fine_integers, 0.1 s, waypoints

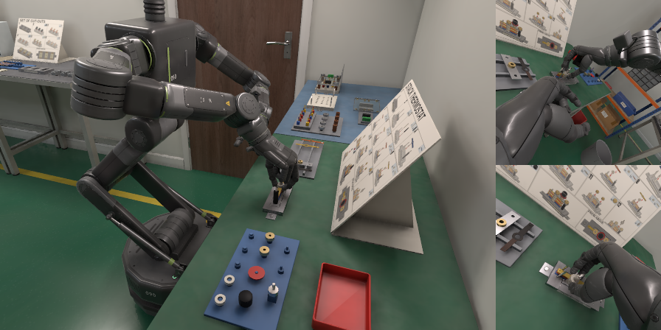R 509 -272 39, 1 2 -100, 100 -2 1, 12, tips 15 32 125, 24 60 126, 6 59 126, -10 41 59, -22 41 54. L 368 -153 69, -42 -88 -21, -90 43 0, 19, tips 15 -23 125, 15 -71 125, 6 -44 74, -10 -40 66, -21 -39 60. Base. Camera 628 -962 491, -25 83 -50, 95 30 1
50905,-27212,3930,-22406,-21971,-361,1205,1472,3212,12496,2402,5983,12578,601,5851,12594,-970,4148,5930,-2150,4053,5393,36773,-15302,6948,9888,-15669,7954,1943,1469,-2285,12466,1514,-7075,12533,646,-4381,7444,-966,-4018,6631,-2147,-3921,6006,0,0,0

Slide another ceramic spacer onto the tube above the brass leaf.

50931,-27299,4222,-22461,-22062,-425,1696,1468,2961,12494,2397,6292,12575,600,6157,12593,-978,4163,5904,-2129,4019,5427,36762,-15292,6947,9859,-15697,7906,1976,1454,-2291,12468,1444,-7090,12542,640,-4379,7507,-971,-4088,6595,-2125,-3917,6039,-2,-36,-2
